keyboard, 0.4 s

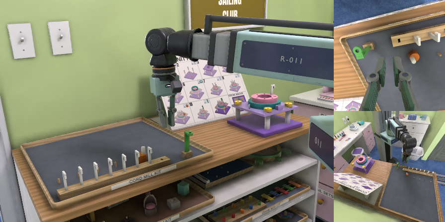R -14 287 876, 1 100 0, -93 1 -37, 13. Base. Camera 421, -1 28 96, 100 5 0

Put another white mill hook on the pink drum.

> a32 f26 s25 q7
